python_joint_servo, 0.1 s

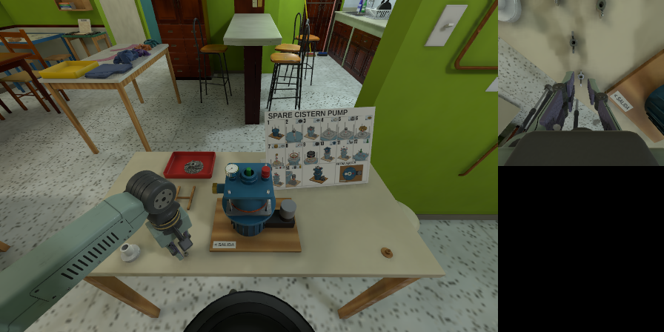R joints -106 92 87 138 86 91 102, 483 190 53, 0 -1 -100, 71 -71 0, 23. Torso joints 621. Base. Head 0 43. Camera 239 0 596, 73 0 -68, 0 -100 0
arm.servo_j([-1.852, 1.601, 1.516, 2.417, 1.504, 1.582, 1.788])
arm.gripper.move(0.023)
torso.move(0.621)
base.move(0.000, 0.000, 0.000)
head.move(0.001, 0.751)

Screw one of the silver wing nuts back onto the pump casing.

arm.servo_j([-1.846, 1.592, 1.549, 2.419, 1.539, 1.569, 1.769])
